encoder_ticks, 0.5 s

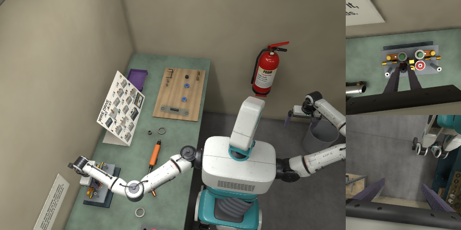R joints -16 128 24 112 -55 81 -148, 382 -336 219, 0 0 -100, 0 100 0, 128. L joints 86 139 -82 68 90 -96 -158, -90 748 123, 0 0 -100, 100 5 0, 26. Torso joints 305. Base. Camera -570 110 1600, 55 16 -82, 18 -98 -7
1868,3500,2326,3319,1426,2970,368,128,3029,3628,1120,2821,3076,951,253,26,305,0,0,2048

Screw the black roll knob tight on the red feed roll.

1868,3501,2326,3320,1426,2970,368,128,3030,3628,1118,2820,3076,952,327,41,305,0,0,2048
